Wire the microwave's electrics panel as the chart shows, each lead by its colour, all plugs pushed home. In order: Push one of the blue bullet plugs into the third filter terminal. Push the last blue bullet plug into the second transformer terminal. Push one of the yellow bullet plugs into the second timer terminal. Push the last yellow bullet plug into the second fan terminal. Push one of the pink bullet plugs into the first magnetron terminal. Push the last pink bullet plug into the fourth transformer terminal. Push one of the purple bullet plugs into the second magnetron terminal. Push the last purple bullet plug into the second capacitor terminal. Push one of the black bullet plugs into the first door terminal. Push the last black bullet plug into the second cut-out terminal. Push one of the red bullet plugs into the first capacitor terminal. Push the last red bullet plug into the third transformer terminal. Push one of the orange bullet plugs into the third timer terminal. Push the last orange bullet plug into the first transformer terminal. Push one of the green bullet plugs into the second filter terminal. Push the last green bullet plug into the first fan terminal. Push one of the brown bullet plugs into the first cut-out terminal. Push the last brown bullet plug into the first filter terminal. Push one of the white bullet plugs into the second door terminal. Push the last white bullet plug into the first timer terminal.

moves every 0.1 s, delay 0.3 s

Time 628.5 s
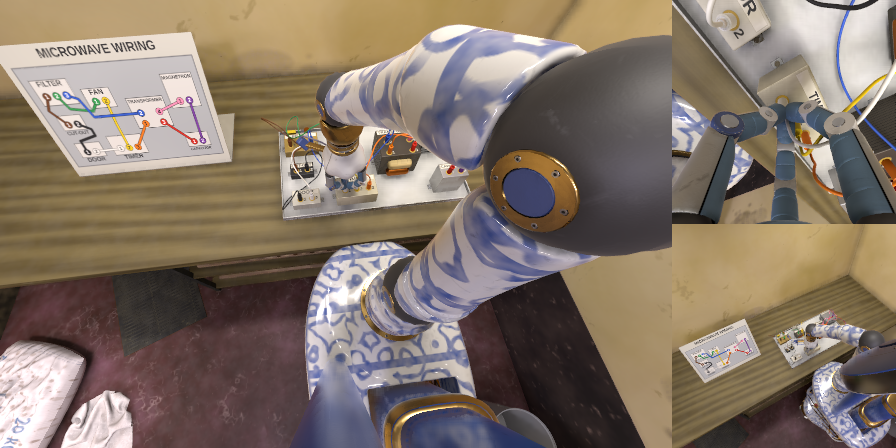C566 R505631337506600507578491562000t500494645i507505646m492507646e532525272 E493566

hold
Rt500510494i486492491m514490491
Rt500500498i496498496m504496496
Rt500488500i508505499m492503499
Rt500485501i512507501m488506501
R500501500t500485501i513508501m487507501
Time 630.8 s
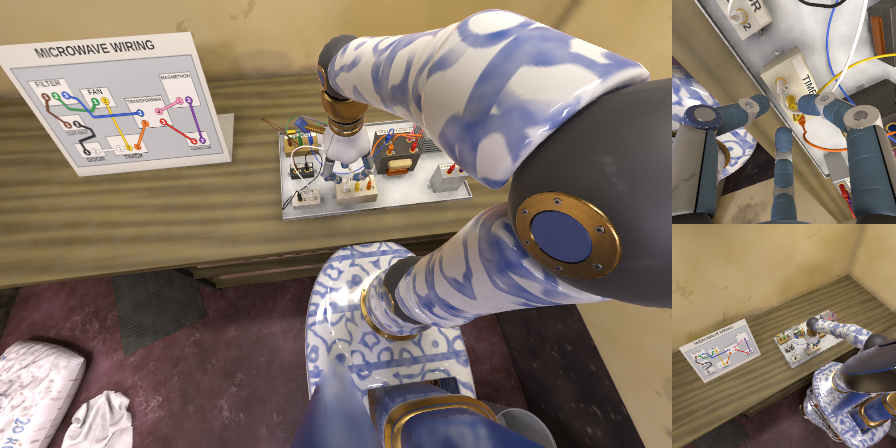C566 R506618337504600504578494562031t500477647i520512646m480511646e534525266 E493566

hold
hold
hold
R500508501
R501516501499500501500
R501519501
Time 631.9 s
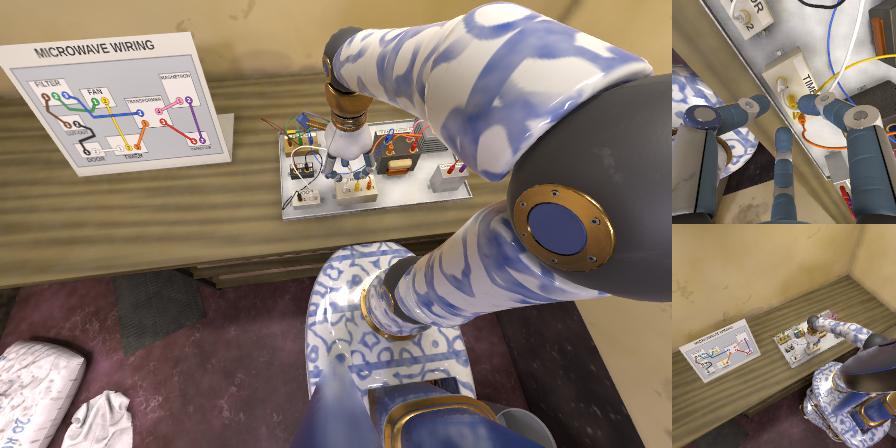C566 R506620337502600502578497563031t500477647i520512646m480511646e534525267 E493566

R501516500499500501500
R501514500
R500508500
hold
R500500500
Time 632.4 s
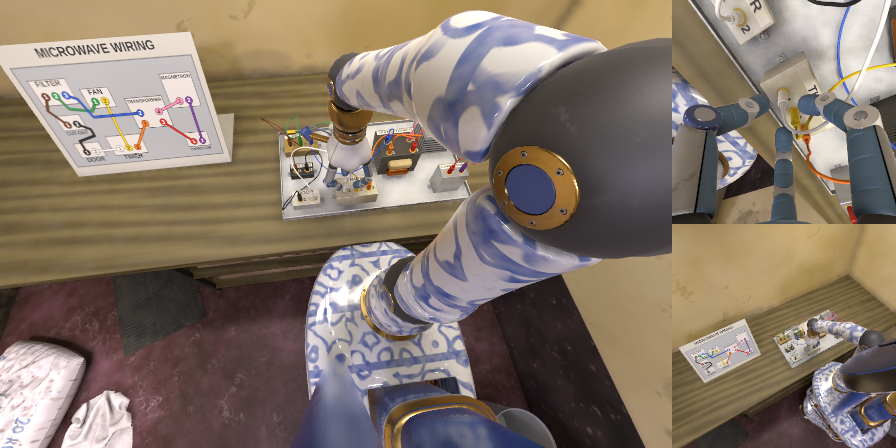C566 R506628337500600500578500563030t500477647i520512646m480511646e532525272 E493566

hold
Rt500503500i498499500m502499500
Rt500505500i496498500m504498500
Rt500505500m504498500
Rt500505500i496498500m504498500
Rt500505500i496498500m504498500
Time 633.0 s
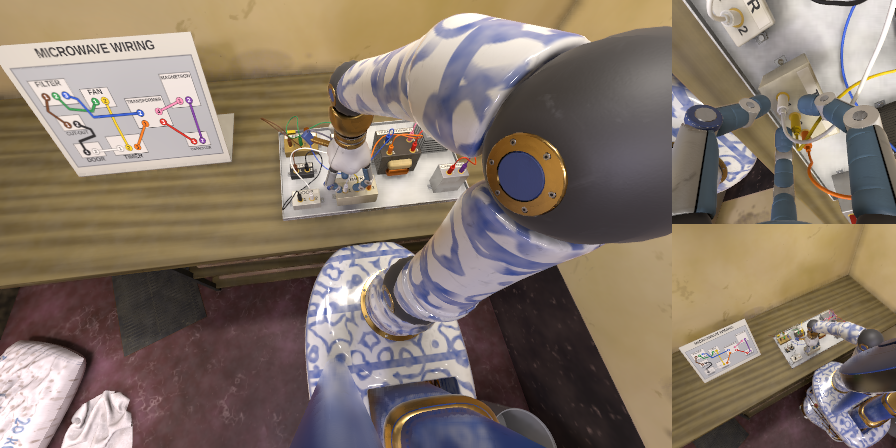C566 R506630337500600500578500563028t500478647i519511646m481511646e532525273 E493566

Rt500505500i496498500m504498500
Rt500505500i496498500m504498500
Rt500505500i496497500m504497500
Rt500505500i496497500m504497500
Rt500500499i496497500m504497500
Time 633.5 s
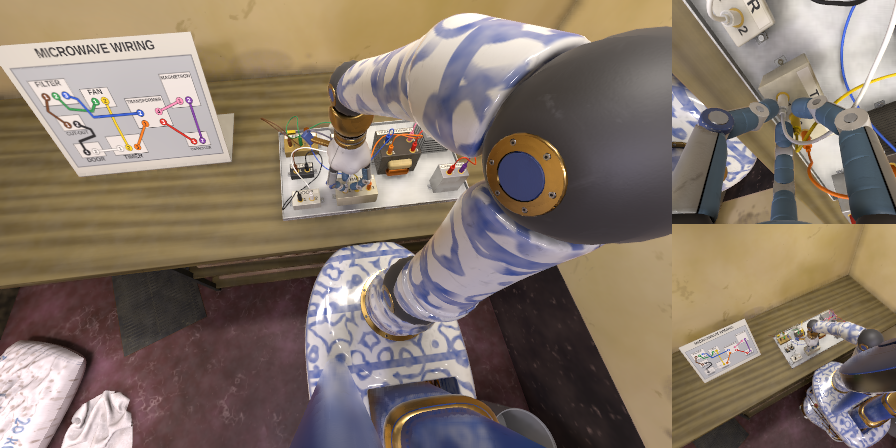C566 R506630337500600500578500563014t500487647i514508647m487508647e532525273 E493566

Rt500499500i495498500m505498500
Ri495498500m505498500
Ri499500500m503499500
Rt500506497i493496496m507496496
Rt500512494i486492491m513492491
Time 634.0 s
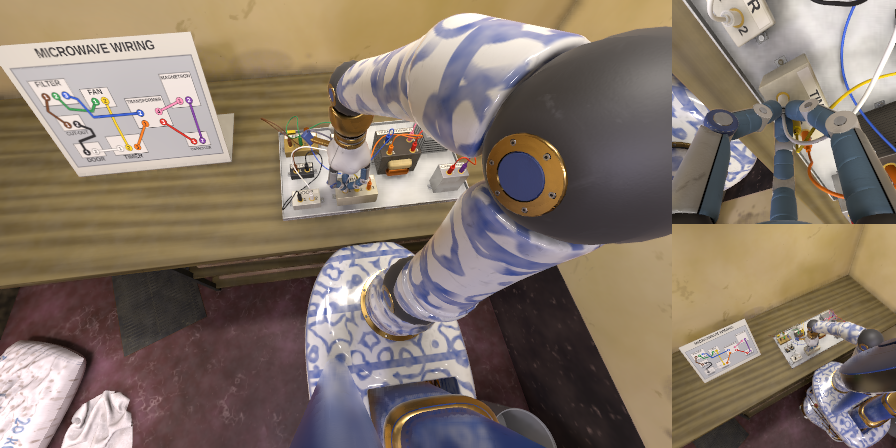C566 R506630337500600500578500563004t500489647i509505647m492504647e532525273 E493566

Rt500515492i482490488m518490487
Rt500514493
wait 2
R499501500
R499502500
R499504500
R500506500
R500508500
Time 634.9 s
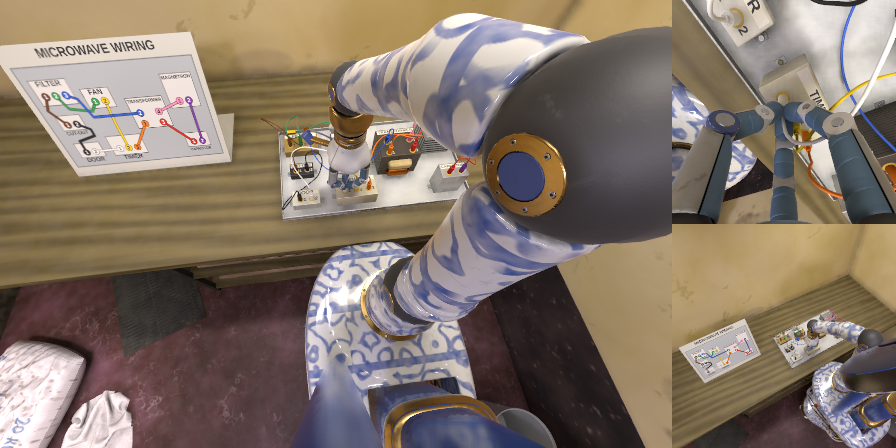C566 R506630337500600500578500563000t500491646i507504646m494504647e532525273 E493566

R500510500
R500512500500500500500
R500514500
hold
R500513500t500512494i485491491m516491491
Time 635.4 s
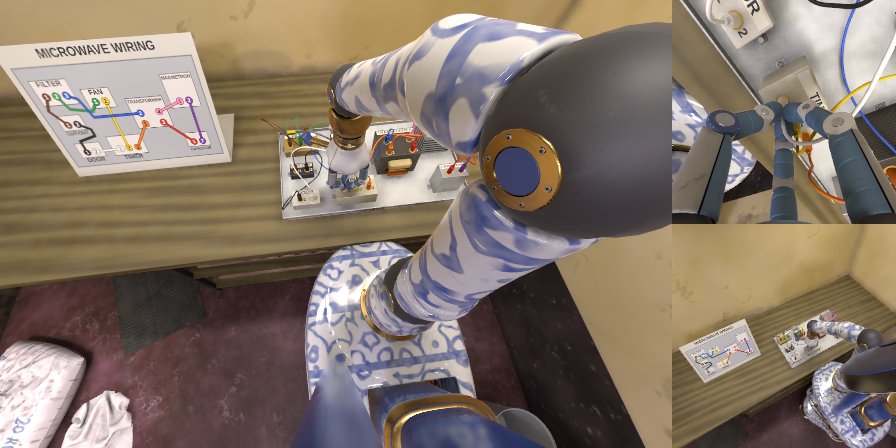C566 R506631337500600500578500563000t500491646i506504646m494503646e531525274 E493566

R500508500t500509496i489493494m512493494
R500503500t500505498i494496497m507496497
R500502500t500506497i493495496m508495496
Rt500508497i491494496m510494495
Rt500509496i490494494m511494494
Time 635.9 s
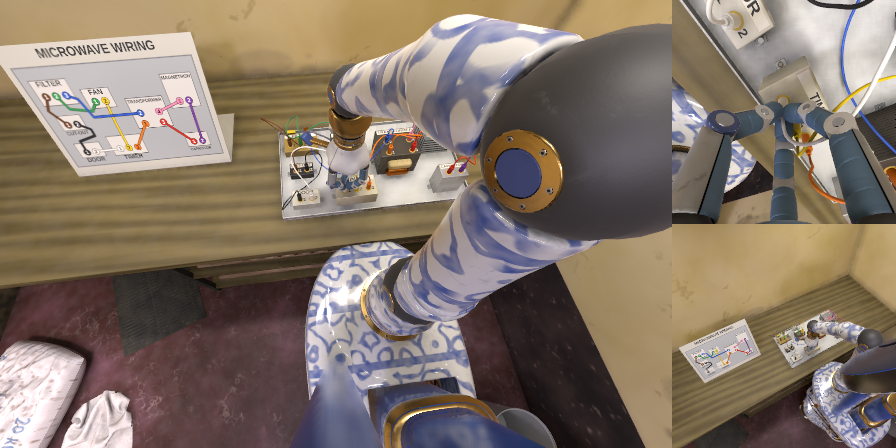C566 R506631337500600500578500563000t500491646i506504646m493504646e532525274 E493566

Ri489493493m512493493
Rt500509495
Rt500504497i494496496m506496496
Rt500494499i505502499m495503499
Rt500488500i512507500m488507500
Rt500487501i514508501m487508501
Rt500492501
Ri505503501
Rm499501500
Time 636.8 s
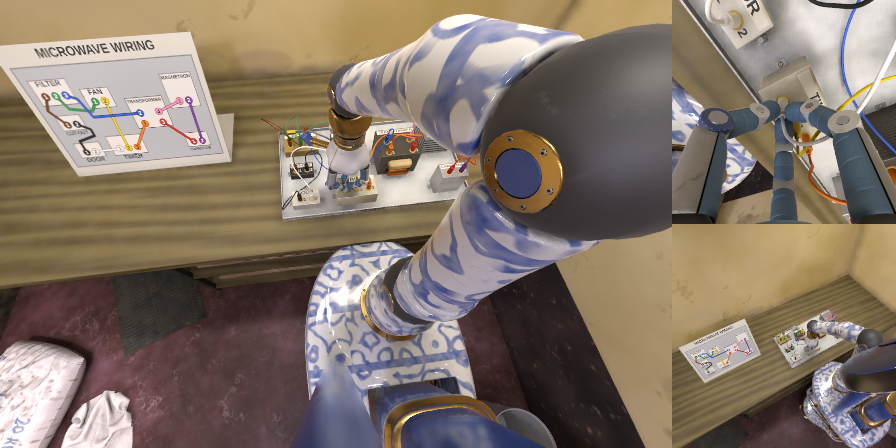C566 R506631337500600500578500563010t500485646i510506645m489506645e532525273 E493566

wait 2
Ri499500500
R500499500
R500498500
R500492500
R500485500
R501480500
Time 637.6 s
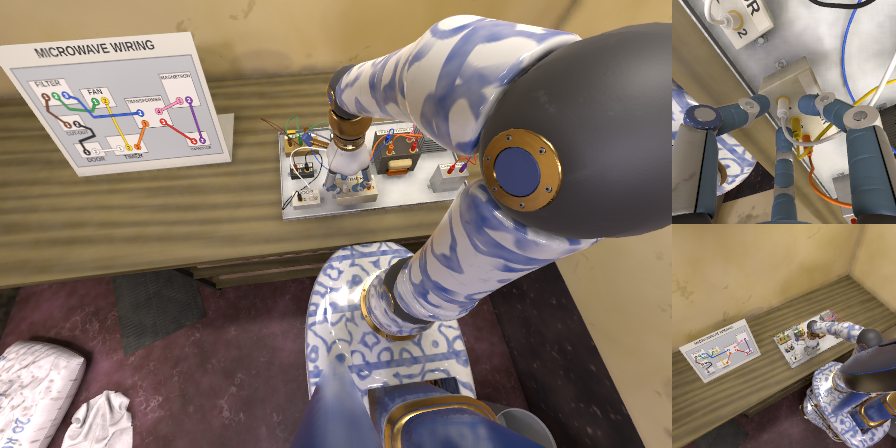C566 R506632337500600500578500563030t500477647i520512646m480512646e532525273 E493566

R501479500
R500478500
R500477500
R500477500
R500479500
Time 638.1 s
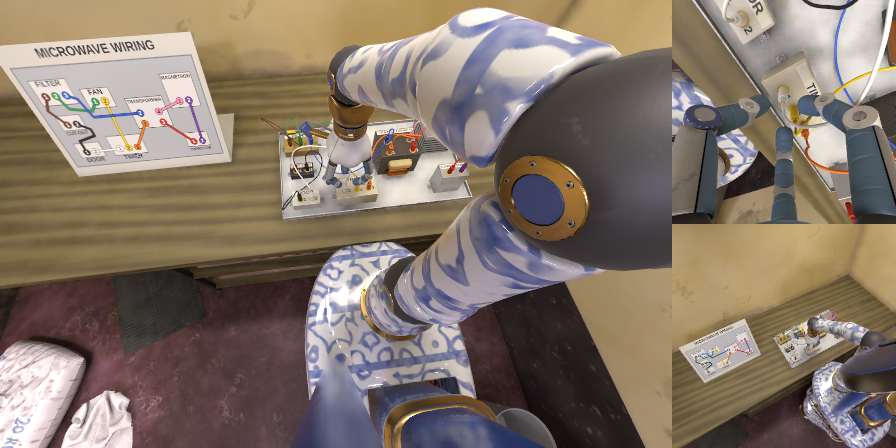C566 R506624337500600500578500563030t500477647i519512646m480512646e533525269 E493566

R500486500
hold
hold
hold
R500490500t500495500i505503500m495503500
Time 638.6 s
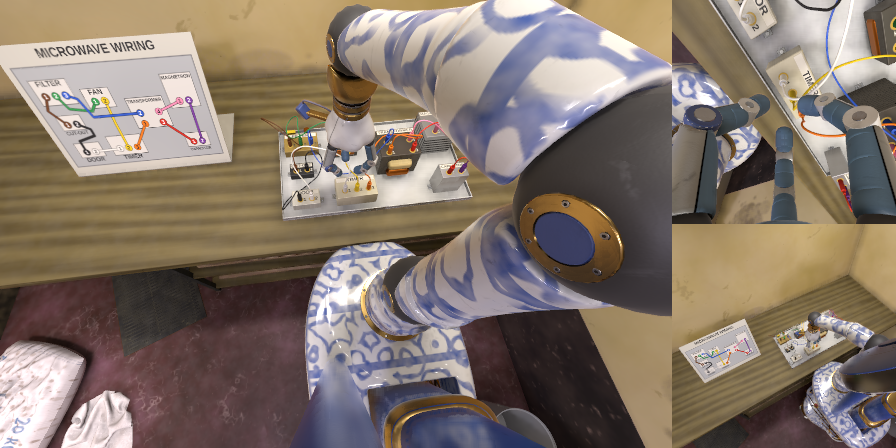C566 R506613337500600500578500563030t500477647i519512646m480512646e534525265 E493566

R501479501t500489500i510505500m490505500
R508470505t500487500i512507500m488507500
R517469511i509505500m491505500
R527478518
R535490523
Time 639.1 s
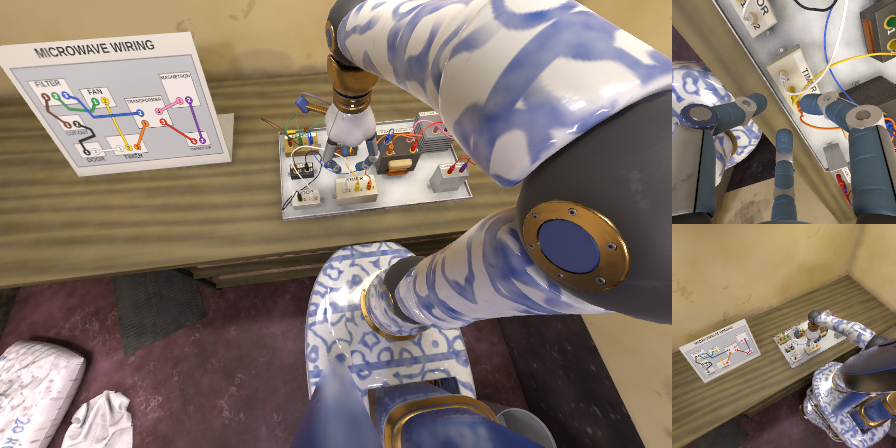C566 R506609337500600500578500563040t500472647i523514646m476514646e535525264 E493566

R539498525
R540500525
R539501525
R538501525
R531501520
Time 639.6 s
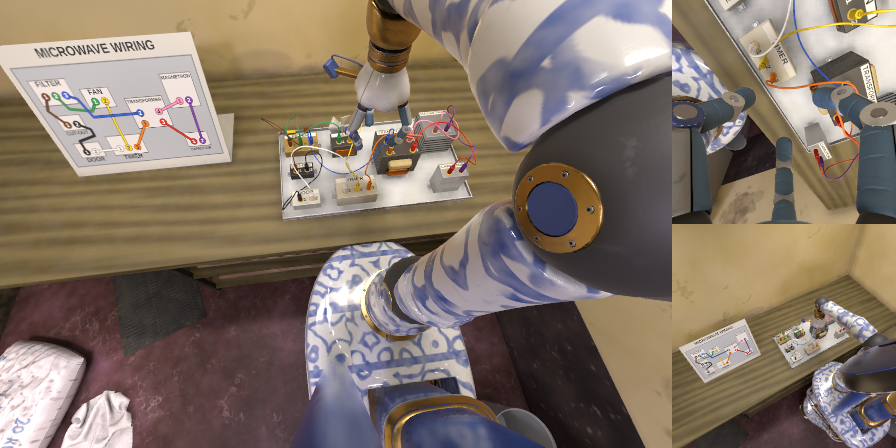C566 R520599346499600500578501563059t500463647i532519647m467519647e535525267 E493566

R522501514
R512500507
hold
hold
hold
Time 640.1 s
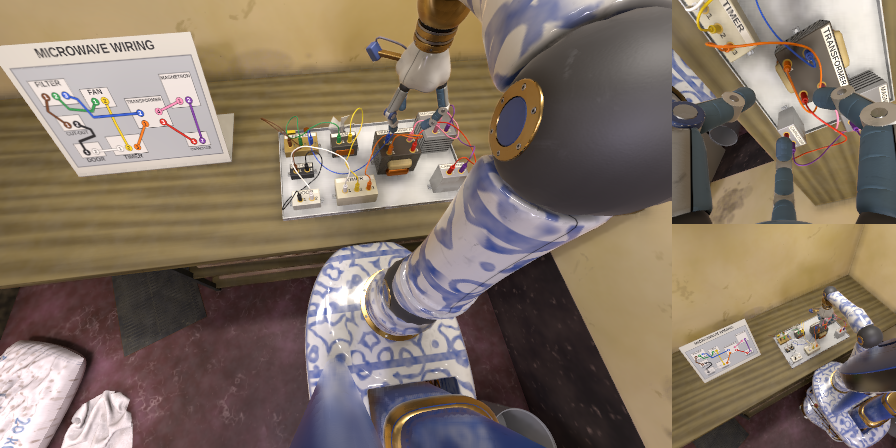C566 R538600357500600500578501563059t500463647i532519647m467519647e534525277 E493566

R499491500t500497500i502501500m498501500
R500480499t500491500i507504500m493504500
R501470494t500489500i509505500m491505500
R502465487i508504500
R502465479
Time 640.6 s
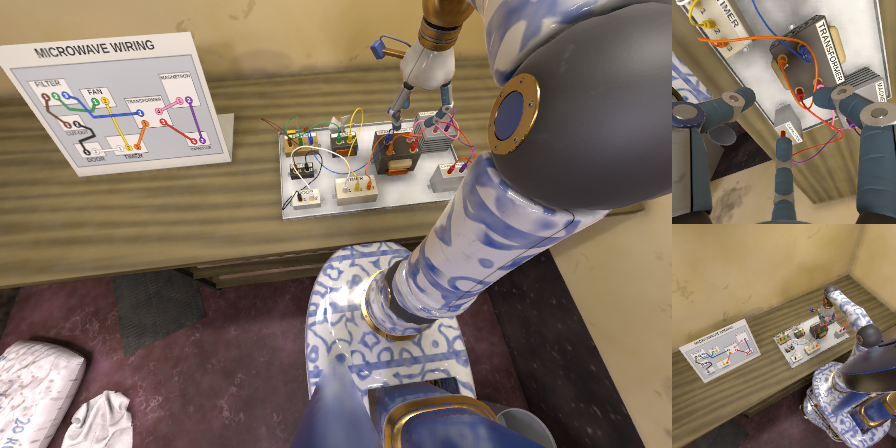C566 R539599358500600500578500563060t500462647i533519647m467519647e534526278 E493566

R503469475i502501500
R503476478
R503483484
R501491491
hold
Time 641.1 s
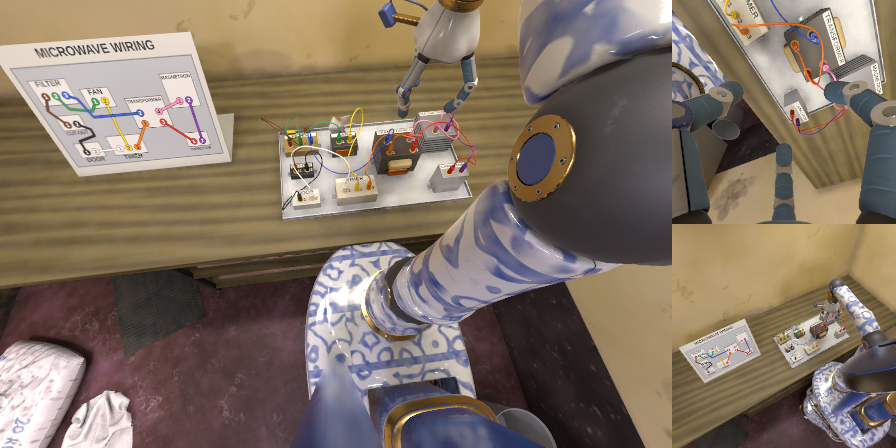C566 R540582350500600501578500563081t500451647i542524647m459524647e535525269 E493566

R500500500
hold
hold
hold
hold
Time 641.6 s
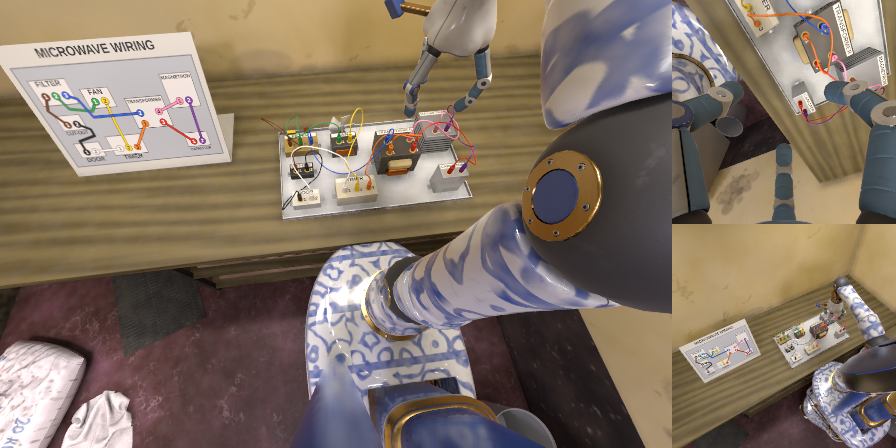C566 R540577345500600500578500563081t500451647i542524647m458524646e536525265 E493566

hold
hold
hold
hold
hold
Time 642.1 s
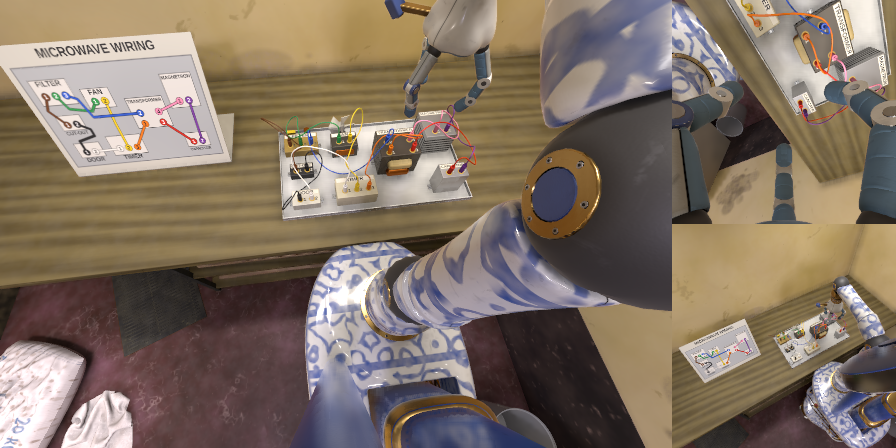C566 R540577345500600500578500563081t500451647i542524647m458524646e536525265 E493566

hold
hold
hold
hold
hold
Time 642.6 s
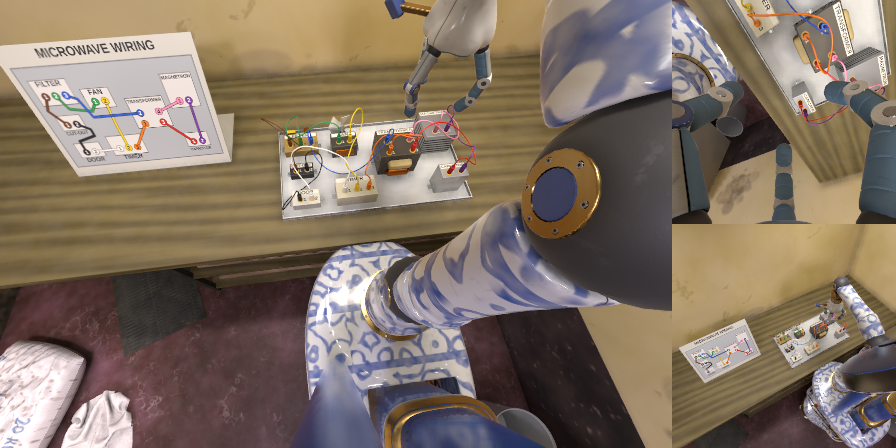C566 R540577345500600500578500563081t500451647i542524647m458524646e536525265 E493566

done
